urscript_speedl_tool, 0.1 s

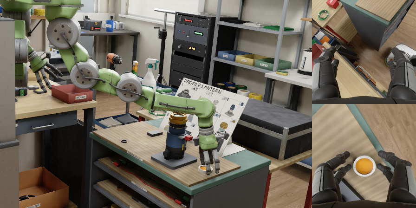R 280 712 1590, 21 98 3, 13 0 -99, 66, tips 18 -41 147, 18 41 147, -18 41 147, -18 -41 147. L -484 543 2107, 63 77 7, -16 22 -96, 126, tips 18 74 147, 18 -74 147, -18 -74 147, -18 74 147. Base. Camera 744, 2 28 96, 100 -8 0

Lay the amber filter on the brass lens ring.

speedl(in_tool([0.000, 0.000, 0.000, 0.00, 0.00, 0.00]), a=5) # right
rq_move(140) # right
set_thumb([0.000, 0.024, -0.005]) # right
set_index([0.000, -0.022, 0.000]) # right
set_middle([0.000, -0.022, 0.000]) # right
set_ring([0.000, 0.023, 0.000]) # right
speedl(in_tool([0.000, 0.000, 0.000, 0.00, 0.00, 0.00]), a=5) # left
rq_move(0) # left
set_thumb([0.000, 0.000, 0.000]) # left
set_index([0.000, 0.000, 0.000]) # left
set_middle([0.000, 0.000, 0.000]) # left
set_ring([0.000, 0.000, 0.000]) # left
set_base([0.000, 0.000, 0.00])
